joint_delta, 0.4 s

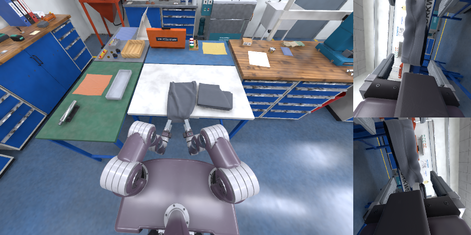R joints -19 90 61 27 4 -97 -92, 505 -49 795, 95 27 15, -15 0 99, 94. L joints -13 92 66 20 -2 -96 -92, 501 84 785, 96 -25 14, 14 1 -99, 92. Torso joints 766. Base. Camera 13 4 1629, 55 3 -84, 5 -100 0

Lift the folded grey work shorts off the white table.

R511532449474488530495500 L517538441477482528499500 B500500500
